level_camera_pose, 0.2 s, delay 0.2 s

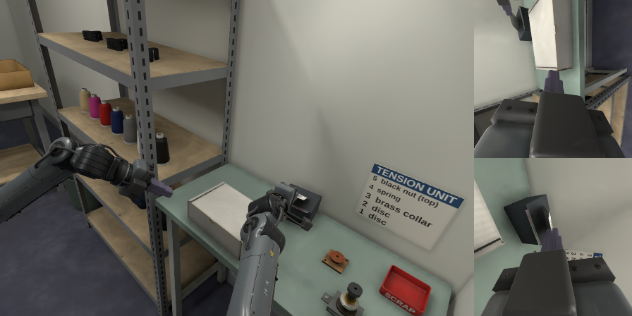R 215 502 650, 52 34 78, 19 -94 29, 0. L -158 492 612, 76 59 28, -55 81 -20, 0. Base. Camera 1440, 4 51 86, 100 -9 0
R554626412552534578519406529000 L461623403576559528445581480000 B500500500

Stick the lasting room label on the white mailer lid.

R537622410557532576519405526000 L460623403576559528445581480001
